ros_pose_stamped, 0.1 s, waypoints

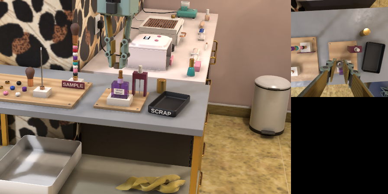R 702 -721 945, -2 2 -100, -98 19 2, 25. Camera 340 844 1424, 15 -92 -35, -98 -18 4
pose: {position: {x: 0.7022, y: -0.7208, z: 0.9447}, orientation: {x: -0.636, y: 0.772, z: 0.013, w: 0.001}}
gripper: {position: 0.0250}

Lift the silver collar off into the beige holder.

pose: {position: {x: 0.7181, y: -0.7529, z: 0.8754}, orientation: {x: -0.540, y: 0.842, z: 0.001, w: 0.000}}
gripper: {position: 0.0003}
